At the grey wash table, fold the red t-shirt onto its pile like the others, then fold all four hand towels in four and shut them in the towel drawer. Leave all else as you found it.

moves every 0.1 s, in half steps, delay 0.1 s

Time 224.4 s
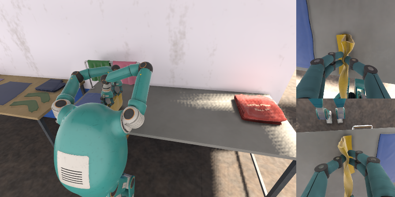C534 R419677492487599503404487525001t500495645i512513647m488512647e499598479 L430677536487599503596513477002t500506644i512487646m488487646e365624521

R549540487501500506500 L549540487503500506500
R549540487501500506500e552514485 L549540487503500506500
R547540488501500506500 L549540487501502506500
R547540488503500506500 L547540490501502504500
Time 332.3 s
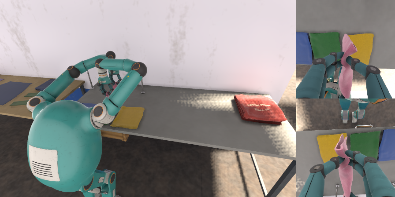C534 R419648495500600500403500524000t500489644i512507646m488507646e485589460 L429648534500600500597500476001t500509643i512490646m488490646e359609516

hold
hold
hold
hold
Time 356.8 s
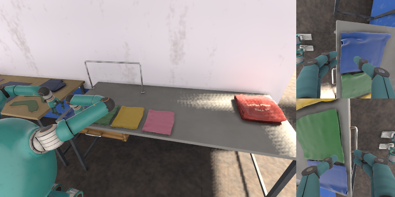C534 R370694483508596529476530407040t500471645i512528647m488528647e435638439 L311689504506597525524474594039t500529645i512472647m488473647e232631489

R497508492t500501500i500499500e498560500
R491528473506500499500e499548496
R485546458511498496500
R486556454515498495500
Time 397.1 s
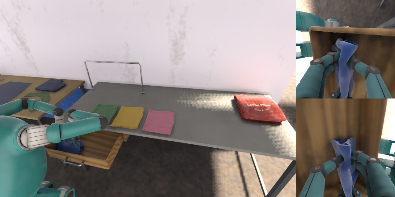C534 R350731455492595470477469408007t500489644i512513647m488512647e419665435 L319731462492595470523531592007t500510644i512485647m488485647e251662497

R507524527508500497500 L506524525508500497500
R507522527508500497500 L505522528508500499500
R506520525508500499500 L505520528508500499500
R508518523508500499500 L506518525508500499500
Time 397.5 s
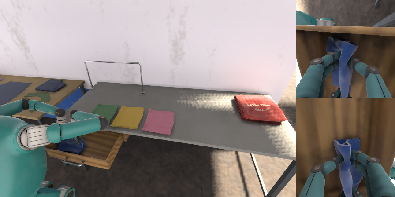C534 R352736461494597475476474406007t500489644i512513647m488512647e418667436 L320735468493597475523526594007t500510645i512485646m488486647e252663497

R508516523510500498500 L506516523508500499500
R506514523508500499500 L506516521508500499500
R506514521508500497500 L504514522508500497500
R505512517508500497500 L503510520508500497500
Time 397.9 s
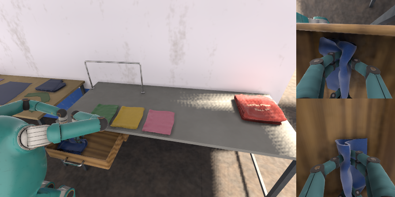C534 R353739466496598481476481405007t500488645i512513647m488512647e417668436 L322739473495598481524520595008t500510645i512486646m488486647e252664496

R503508516508500499500 L503508516508500499500
R502506514506500499500 L504508513506500499500
R504506513506500499500 L504506511504500499500
R504506511 L502506510504500499500
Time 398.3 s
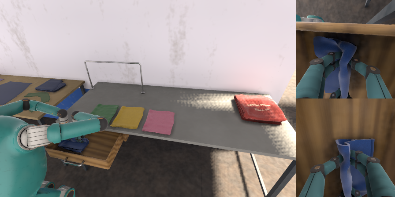C534 R354740469496599485476485404007t500488645i512513647m488512647e417669436 L323740476496599485524516596008t500511645i512486646m488486647e253664496

R503504508504500499500 L501504508504500499500
R501502504 L501502504
L500500502502500500500
hold
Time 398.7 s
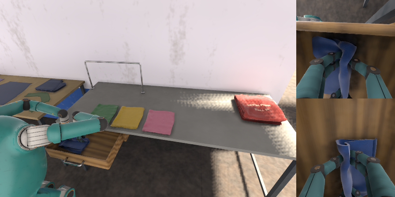C534 R354741470497599487476486404007t500488645i512513647m488512647e416669436 L323741477496599487524514596008t500511645i512486646m488486647e253664496

R500500500
hold
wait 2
R500500500502500500500
L500502500502500500500t500490495i500509497m500510496
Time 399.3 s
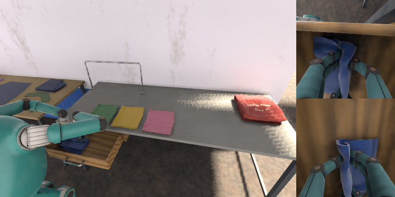C534 R354741470497599487476486404007t500488645i512513647m488512647e417669436 L323741477496599487524514596008t500511645i512486646m488486647e253664496

R500500500504500497500t500508497i500492497m500491497 L500502500506500499500t500491496i500507497m500508497
R500502502506500497500t500501499i500498499m500498499 L500500502506500499500t500492497i500507498
R500502502508500499500t500496501i500502500m500503500 L501500504508500497500t500495497i500505498m500505498
R502500502508502499500t500495501i500504500m500505500 L500500502508500497500t500502500i500500499m500500499
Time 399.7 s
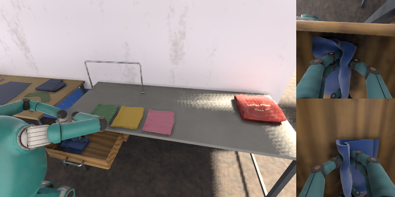C534 R354741470498600490476490403009t500486645i512513647m488512647e417669436 L323741478497599490524510596008t500511645i512486646m488486646e253664496

R500500502508500499500t500493500i500506499m500507499 L500500502508500499500t500507500i500496500m500496500
R501500504508500499500 L501500504510500498500t500506500
R501500504510500496500t500493500i500506500m500506500 L501502504510500498500t500510500i500492501m500492500
R501500504510500496500t500496500 L501500506508500499500t500506500i500495501m500495500
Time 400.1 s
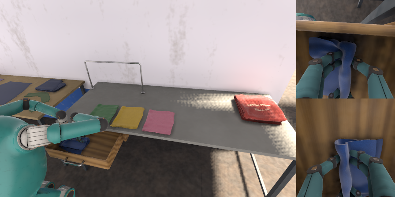C534 R354741471499600497475497403022t500479645i512519646m488519646e417669435 L323741478499600497525503597019t500518645i512483646m488483646e253663496

R501500504508500499500t500495500i500506500m500506500 L501500506508500497500t500507500i500493500m500493500
R503500506508500499500m500504500 L501500506508500497500t500503500i500496500m500496500
R503500506510500498500t500495500i500506500m500505500 L503500504510500498500t500505500i500494500m500494500
R501500506512500498500m500504500 L503500506512500498500
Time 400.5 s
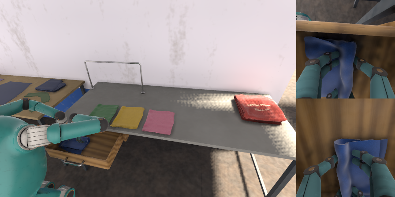C534 R355741472501600504476505403035t500473646i512525646m488525647e418669434 L323741480501600504524496597034t500526646i512475647m488475646e253663497

R501500508515500495500 L501500508515500495500
R502500510517500495500 L502498510519500495500
R502498512519500495500 L502498512520500497500
R504498510519500495500 L504498510520500497500e511492502
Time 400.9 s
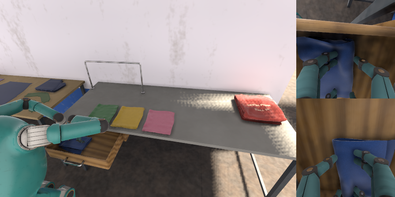C534 R355741475505598518476518405040t500471646i512528646m488528647e419670433 L324741482504598517524482595040t500529646i512472647m488472647e254662497

R503498506517500495500 L503498508519500495500e511492502
R501494504515500495500 L503494504515500495500
R500482502510500498500 L500482502510500498500
R500472500504500499500 L500472500
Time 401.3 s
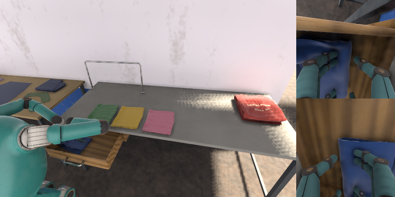C534 R356740476508596528477529407040t500471646i512528646m488528647e419671432 L324740484507596528523471593040t500529646i512472647m488472647e255660497

R500462500 L500462500
R500456500498500500500t500499500i500501500m500501500 L500456500496500501500t500501500i500499500m500499500
R500452498494500501500 L502452498492500501500
R499452494490500504500t500498500i500502500m500502500 L501452494490500502500t500502500i500498500m500498500
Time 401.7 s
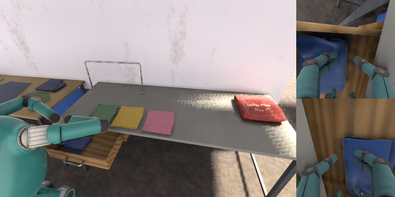C534 R356729476507596527477528407041t500470646i512528646m488529647e421665433 L324730483506596526523473593041t500529646i512472647m488471647e254655498

R502450489489500504500 L502448489489500504500
R502446487486500502500t500498500i500503500m500502500 L504446487489500504500t500503500i500497500m500498500
R502446489486500502500i500502500m500502500 L504446489488500502500m500498500e501466504
R503446491488500502500t500497500i500503500m500503500 L503448491488500502500t500504500i500496500m500497500e498466502
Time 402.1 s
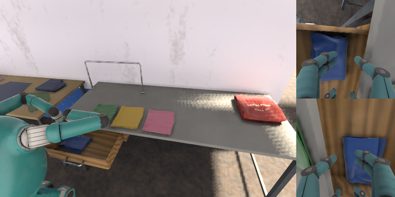C534 R356719473505598519476520405045t500469646i512531646m488530647e422658434 L325719481505598519524480595045t500532646i512470647m488470647e254648499

R503448491489500504500m500503500 L505448491487500504500m500497500
R505448493489500504500t500496500i500504500m500504500 L505448493487500504500t500503500i500497500m500496500
R505454493488500502500 L505452493488500502500t500502500
R503458495490500502500 L503458495490500502500t500502500i500498500
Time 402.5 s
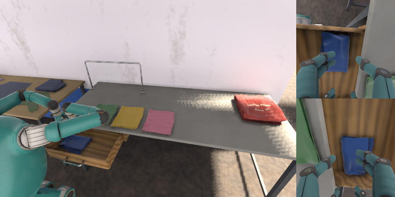C534 R357708471503599511476511404051t500465646i512534646m488534647e423651434 L326708479502600510524490596051t500535646i512466647m488466646e254642500

R502470498492500501500 L504470497
R502482498494500501500t500499500 L502482498496500501500
R502492500 L502492498
hold
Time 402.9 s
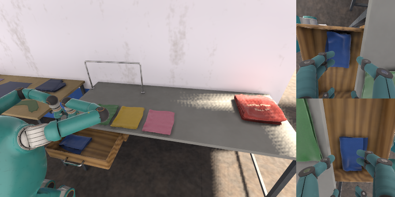C534 R357702471502600505476506403054t500464646i512535646m488535646e423648435 L326702478501600505524495597054t500536646i512465647m488465646e254640500

R500500500
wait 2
B500497500
B500492500
B500486500
